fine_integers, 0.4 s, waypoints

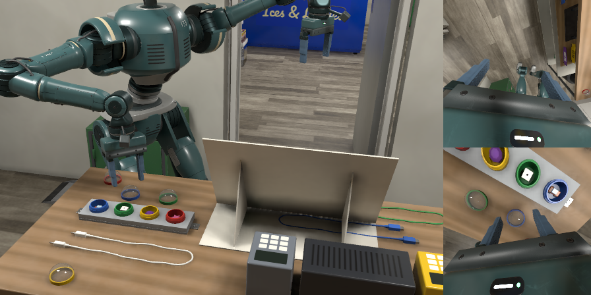R 391 -366 849, 12 -4 -99, -26 -97 1, 64. L 500 290 1095, 0 0 -100, 0 -100 0, 110. Base. Camera 1387 -963 1492, -65 62 -43, 69 73 1
39099,-36567,84912,30825,-4032,2012,6377,49953,29003,109492,31414,27,-3,11000,0,0,0

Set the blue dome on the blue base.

37400,-35048,83775,30975,-2911,2243,6377,49959,29007,109489,31418,32,-1,11000,23,5,1
